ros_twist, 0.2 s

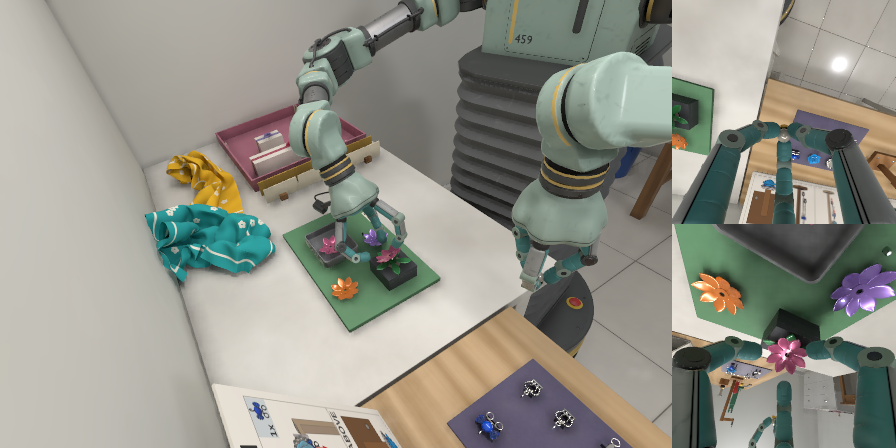R 567 -19 71, -4 54 -84, -97 18 17, 53, tips 0 -34 135, 30 18 136, -30 18 136. L 520 228 149, 0 0 -100, -57 82 0, 12, tips 0 14 146, 12 -7 146, -12 -7 146. Base. Camera 902 329 562, -43 -62 -65, -74 66 -14

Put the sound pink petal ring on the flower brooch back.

right_twist: {linear: {x: -0.002, y: 0.016, z: -0.025}, angular: {x: 0.00, y: 0.00, z: 0.00}}
right_gripper: {position: 0.054}
right_thumb: {thumb_x: 0.000, thumb_y: 0.000, thumb_z: 0.000}
right_index: {index_x: 0.000, index_y: 0.000, index_z: 0.000}
right_middle: {middle_x: 0.000, middle_y: 0.000, middle_z: 0.000}
left_twist: {linear: {x: 0.000, y: 0.000, z: 0.000}, angular: {x: 0.00, y: 0.00, z: 0.00}}
left_gripper: {position: 0.000}
left_thumb: {thumb_x: 0.000, thumb_y: 0.000, thumb_z: 0.000}
left_index: {index_x: 0.000, index_y: 0.000, index_z: 0.000}
left_middle: {middle_x: 0.000, middle_y: 0.000, middle_z: 0.000}
cmd_vel: {linear: {x: 0.000, y: 0.000}, angular: {z: 0.00}}
